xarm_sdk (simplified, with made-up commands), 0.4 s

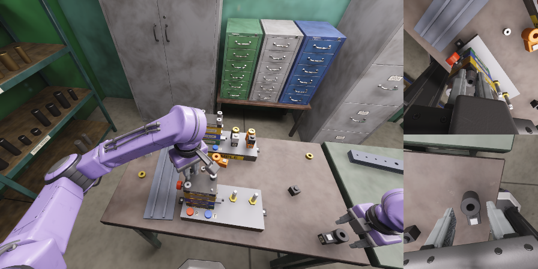R 288 -440 76, 0 0 -100, -98 -20 0, 54. L 390 62 201, 0 0 -100, 61 -79 0, 19. Base. Camera 128 6 671, 67 5 -74, 8 -100 0
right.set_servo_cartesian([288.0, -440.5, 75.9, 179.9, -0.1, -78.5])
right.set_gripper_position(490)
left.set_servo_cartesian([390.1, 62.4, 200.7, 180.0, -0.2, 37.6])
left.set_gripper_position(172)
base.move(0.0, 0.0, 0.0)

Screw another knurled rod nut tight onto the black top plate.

right.set_servo_cartesian([288.2, -440.5, 75.9, 179.8, -0.2, -78.5])
left.set_servo_cartesian([390.0, 62.5, 198.7, 179.9, -0.2, 37.6])
left.set_gripper_position(308)
